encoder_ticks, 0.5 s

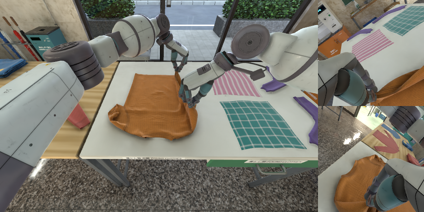R joints 118 61 -81 122 108 -62 -34, 584 -128 917, 1 0 -100, 0 100 0, 0, tips 20 52 154, 30 61 154, 6 64 155. L joints 118 7 -82 44 113 -69 -59, 922 -116 867, 0 -1 -100, 0 100 -1, 0, tips 21 -49 154, 30 -64 155, 6 -61 153. Torso joints 326. Base. Head 0 48. Camera 245 0 1274, 67 0 -74, 0 -100 0
3385,2736,1123,3430,3276,1341,1666,0,20,52,154,30,61,154,6,64,155,3392,2131,1114,2552,3329,1258,1372,0,21,-49,154,30,-64,155,6,-61,153,326,0,0,2048,2050,2595

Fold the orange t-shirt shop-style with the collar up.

3397,2703,1135,3432,3270,1340,1710,0,26,86,138,28,39,144,7,53,149,3394,2146,1120,2567,3327,1251,1375,0,26,-84,138,28,-40,144,7,-52,149,326,0,0,2048,2050,2594
